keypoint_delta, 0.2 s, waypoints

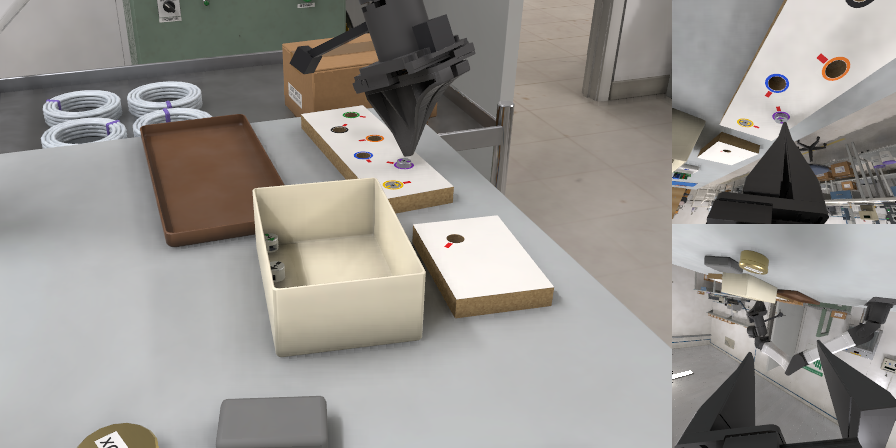R -237 238 257, 34 26 90, -90 37 23, 75. L 68 325 743, 33 91 -24, 71 -7 70, 0. Camera 363, -1 49 87, 100 1 0

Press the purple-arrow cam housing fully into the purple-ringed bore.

R500500500 L500507500499500500499500500
